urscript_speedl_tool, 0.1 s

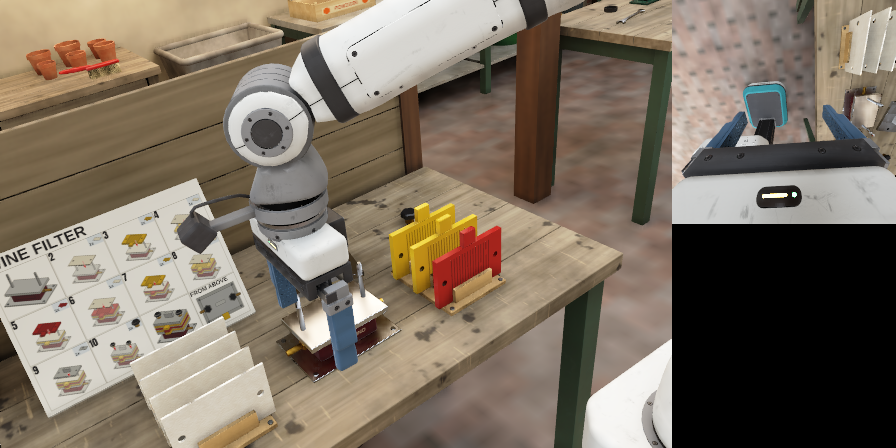R -77 393 463, 0 100 0, -52 0 85, 110. Base. Camera 771, -7 52 85, 99 14 0

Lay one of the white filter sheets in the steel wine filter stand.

speedl(in_tool([0.000, 0.000, 0.000, 0.00, 0.00, 0.00]), a=5)
rq_move(0)
set_base([0.191, 0.000, 0.00])
